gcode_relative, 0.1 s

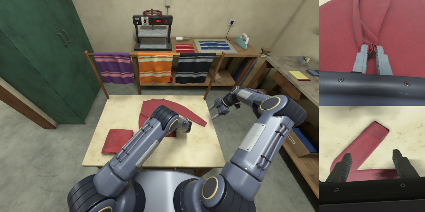R 555 -372 911, 1 42 -91, -100 1 0, 71. L 548 -25 828, 54 62 -57, 76 -66 0, 14. Base. Head 0 50. Camera 51 -3 1599, 64 0 -77, 0 -100 0

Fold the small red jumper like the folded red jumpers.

T2 G91 G1 X-1.2 Y-2.1 Z0.1 A0.1 B0.1 C0.1 S47.2
